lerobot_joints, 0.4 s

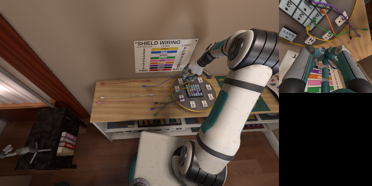R joints 12 36 95 22 55 -120, 616 -35 184, -1 32 -95, -9 95 31, 6, tips 0 -12 143, 10 -3 143, 7 8 143, -7 9 143, -10 -3 143. Torso joints 732. Base. Camera 11 198 864, 53 9 -85, 16 -99 0
{"j1.pos": 11.7, "j2.pos": 36.1, "j3.pos": 95.2, "j4.pos": 22.0, "j5.pos": 55.2, "j6.pos": -120.5, "grip.pos": 4, "thumb_x.pos": 0.0, "thumb_y.pos": -11.8, "thumb_z.pos": 143.0, "index_x.pos": 10.0, "index_y.pos": -3.3, "index_z.pos": 142.8, "middle_x.pos": 7.2, "middle_y.pos": 8.3, "middle_z.pos": 143.0, "ring_x.pos": -6.8, "ring_y.pos": 8.6, "ring_z.pos": 142.9, "little_x.pos": -9.9, "little_y.pos": -3.3, "little_z.pos": 142.6, "t1.pos": 732.3, "forward.pos": 0.0, "left.pos": 0.0, "turn_left.pos": 0.0}

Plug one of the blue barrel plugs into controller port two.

{"j1.pos": 24.0, "j2.pos": 46.1, "j3.pos": 81.9, "j4.pos": 30.4, "j5.pos": 71.4, "j6.pos": -132.9, "grip.pos": 5, "thumb_x.pos": 0.0, "thumb_y.pos": 3.7, "thumb_z.pos": 132.6, "index_x.pos": -15.5, "index_y.pos": 5.8, "index_z.pos": 121.2, "middle_x.pos": -9.8, "middle_y.pos": -12.2, "middle_z.pos": 122.0, "ring_x.pos": 9.8, "ring_y.pos": -12.0, "ring_z.pos": 122.3, "little_x.pos": 14.7, "little_y.pos": 5.8, "little_z.pos": 121.6, "t1.pos": 732.2, "forward.pos": -0.1, "left.pos": 0.1, "turn_left.pos": 0.0}
